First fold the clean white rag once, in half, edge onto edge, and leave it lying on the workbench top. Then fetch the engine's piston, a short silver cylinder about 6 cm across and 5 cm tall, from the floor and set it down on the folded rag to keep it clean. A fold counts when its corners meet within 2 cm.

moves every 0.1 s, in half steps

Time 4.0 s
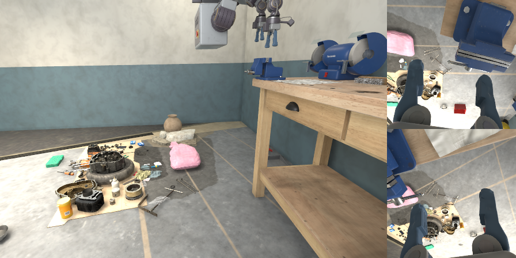C518 R600480525500600500509500400072e565384554 L606466593500600500508500400072e574392641

hold
Re496496490
Re490490476
Re485486464
hold
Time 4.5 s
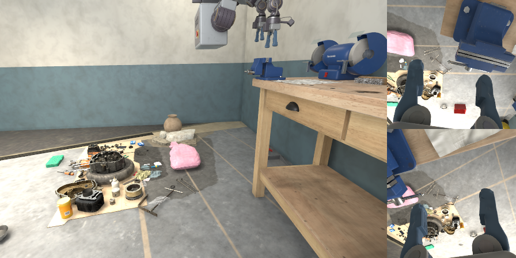C518 R600480525500600500509500400072e564383552 L606466593500600500508500400072e574392641

hold
hold
hold
hold
B500498500
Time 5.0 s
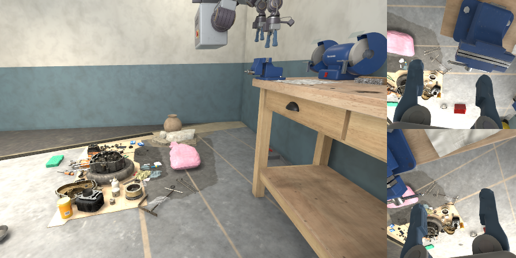C518 R600480525500600500509500400072e563382550 L606466593500600500508500400072e574392641

B500492500
B501483500
B502471500
B503461500
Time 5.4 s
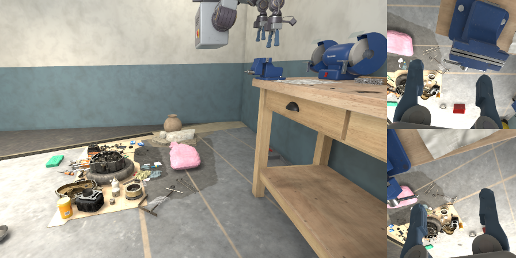C518 R601480521500600500509500400072e564382544 L606466589500600500508500400072e575392635

B503451500
B504444500
B504438500
B504433500
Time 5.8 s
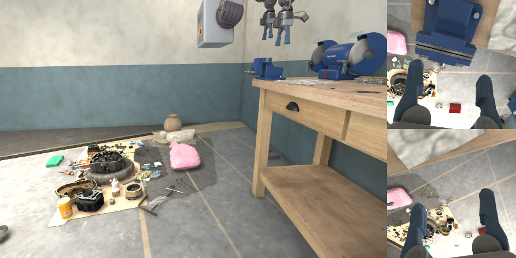C518 R605480497500600500509500400072e567382521 L610466564500600500508500400072e578392613

B504430500
B504429500
B505431499
B505433499
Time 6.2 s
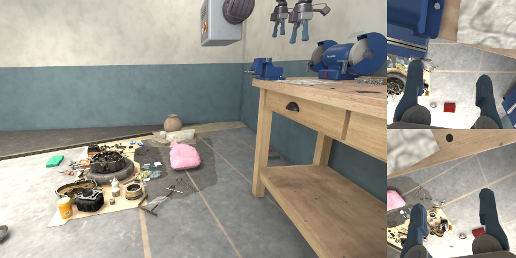C518 R609480468500600500509500400072e571382492 L614466535500600500508500400072e583392584

B504437500
B503442500
B503450500
B503459500
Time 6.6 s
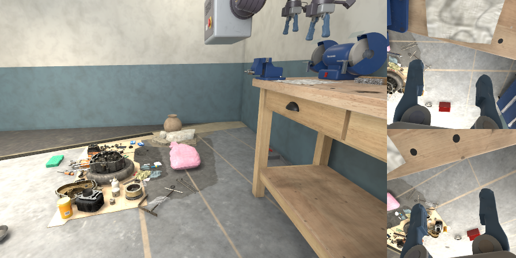C518 R612480446500600500509500400072e575382468 L617466513500600500508500400072e586392559

B502468500
B501478500
B501489500
hold
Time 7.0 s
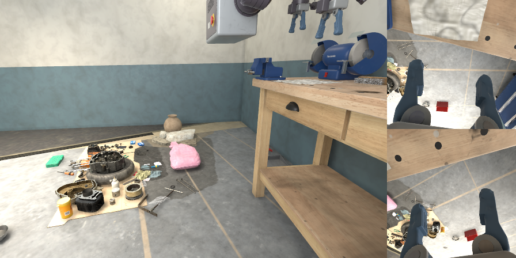C518 R614480433500600500509500400072e577382458 L619466500500600500508500400072e588392549

hold
hold
hold
hold
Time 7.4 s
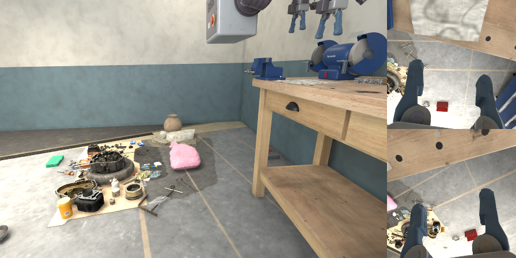C518 R614480434500600500509500400072e577382458 L619466501500600500508500400072e588392550

hold
R502502510500488500500 L497506506500488500500
R503506523500476500494 L496516513500476500494
R507512542500456500500 L493528524500456500500
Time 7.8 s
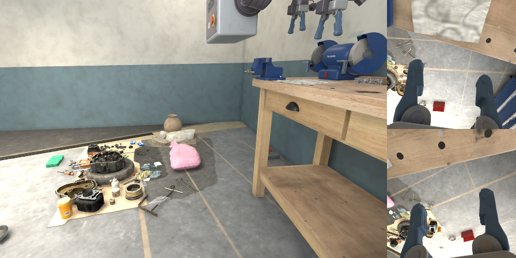C518 R615481435500600500516500401069e577382459 L619467502500600500515500401072e589393550

R508516558500442500491e502506518 L491536533500442500490
R510518568500430500500e500502506 L488542538500432500500
R510518571500426500496e500498494 L485544541500426500495
R512518572500424500500e504500493 L485546541500424500500
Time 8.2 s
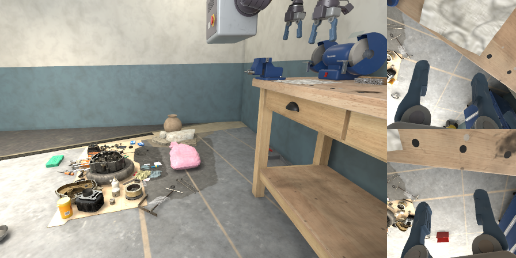C518 R616483445500600500549500413059e577383461 L617474508500600500549500413058e592396556

R512518572500424500496e508500488 L485546541500424500497
R513520573500424500500e514502486 L487546540500424500500
R512518572501424499496e517504491 L487544540500424500496
R512520572503424500500e521506492 L487544540500424500500
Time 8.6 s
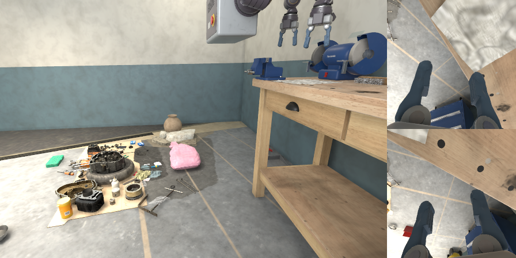C518 R618486457500600499580500440051e579383459 L615481514500600499580500439051e596400563

R511518569503424500496e525508494 L487544537500426500496
R511522566500424500500e528512497 L488544536500426500500
R510522562500424500496e531512496 L489544531501424499496
R508524555500424500500e533516501 L491544530503424500500
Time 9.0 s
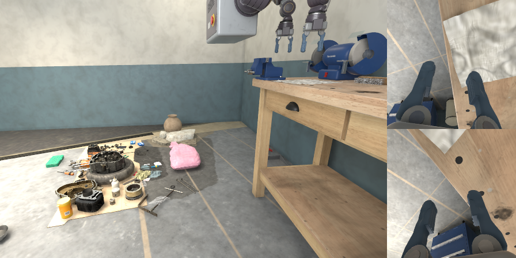C518 R620490467500600500597500477043e583385459 L614488520500600500597500476044e599404568

R508526549501424499497e534516499 L491542527500424500496
R507532545501426499500e536522509 L492542526500426500500
R507544545500434500500e544530512 L492550526500430500500
R508574549500452500500e567550525 L491580530500448500500
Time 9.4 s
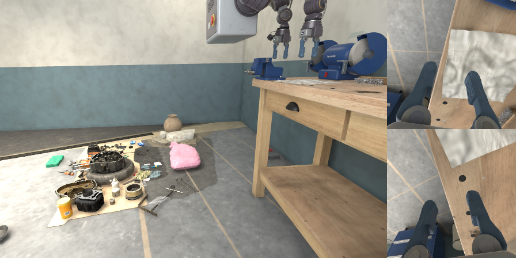C518 R621495474500600500599500516040e589388460 L612495524500600500599500515040e601409571

R508606552e588576529 L489610534
R507620542e595588525 L491622530
R502614527 L492614520
R499590513 L496590510
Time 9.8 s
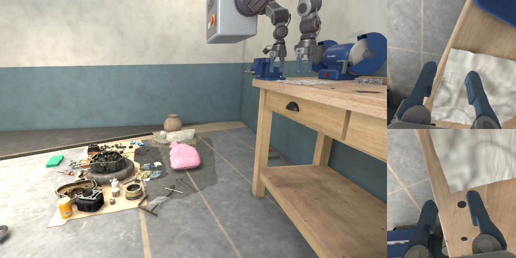C518 R622513480500600500597500524040e602400464 L611513528500600500597500524040e606420572

R500566503e543554505 L497566503
R500540500 L499538501
hold
L500506500
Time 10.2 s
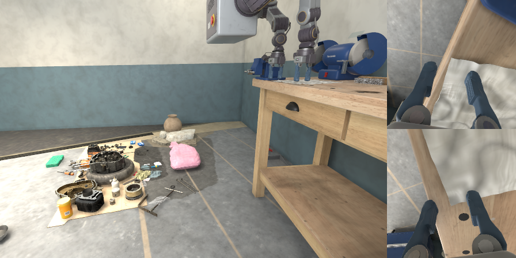C518 R622519480500600500597500523040e607407464 L611519528500600500597500523040e608426571

hold
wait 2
R500504503 L499504501
R499510504 L497512500
R499516504500498500500 L497518500500498500500
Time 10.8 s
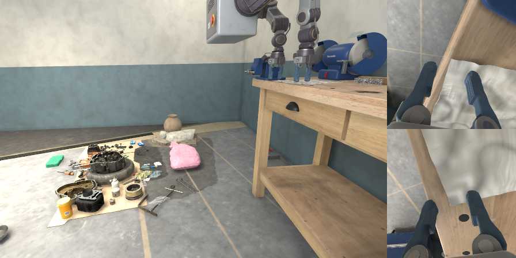C518 R622519480500600500597500523040e608407465 L611519528500600500597500523040e609426571

R500520503 L497520500
R501518501 L499516499
L500512500
R499502501
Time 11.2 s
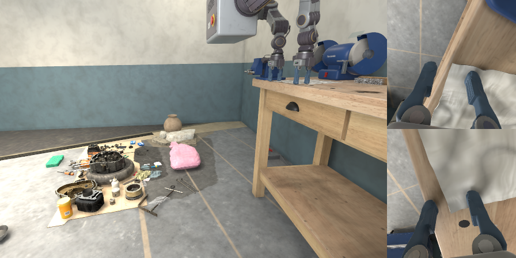C518 R622522481500600500597500524040e609409466 L611522528500600500597500524040e609428570

hold
L500504500
R499502499
R499502499501500501460 L500502500501500501461
hold
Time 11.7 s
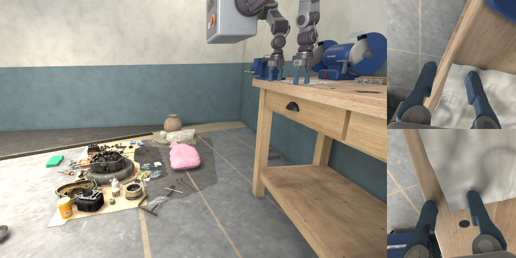C518 R622522481501600500597500524040e609409466 L611522528501600500597499524039e609428570

hold
hold
hold
hold
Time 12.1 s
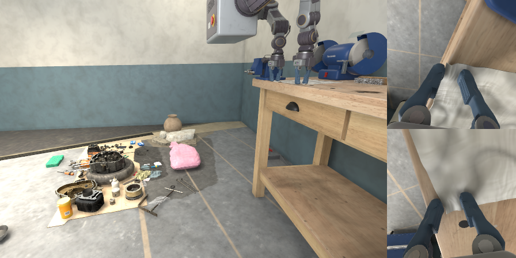C518 R622522481500600500597500524019e609409465 L611522528500600501597499524014e609428570

R500502500 L499502499
R500502500
R500504500 L499504499
hold
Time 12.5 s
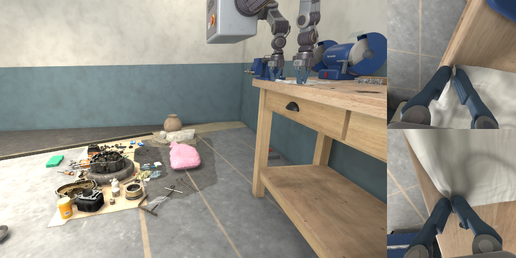C518 R622522481500600500597500524002e609410465 L611522528500600501597500524002e609428570

L500506500
L500506500
R500504500
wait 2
L499504501
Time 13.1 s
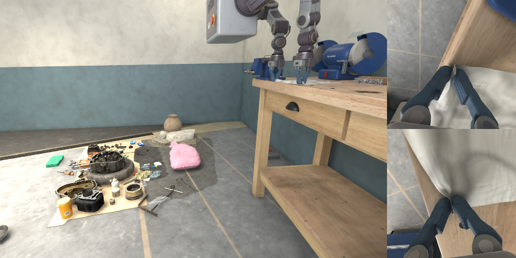C518 R622523481500600500597500524001e609410465 L611523528500600501597500524002e609428570

hold
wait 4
R484496496 L483494498
R467484491 L467484494
R453462486 L450462491
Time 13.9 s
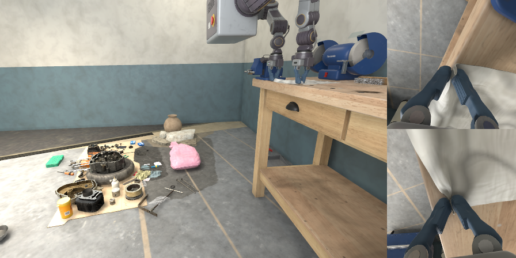C518 R621522481500600501597500524001e609409465 L609522528500600501597500524002e609428570

R453442483 L450442491
R486426492 L483426500
R526420505 L524420509
R563422516 L563420518
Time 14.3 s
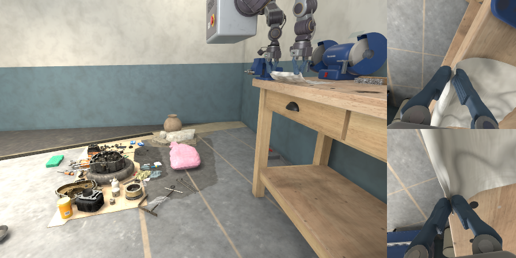C518 R617512479500600501597500524001e603400462 L605512527500600500597500524002e607420571

R584426522 L584426522
R587440522 L585440524
R578454519 L578456519
R564468514 L564470517
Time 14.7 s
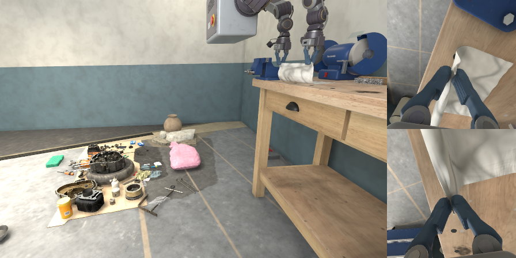C518 R631501482500600500597500524001e600396460 L619501531500600501597500524002e603414575

R548480510 L548480513
R530488506 L530488509
hold
hold
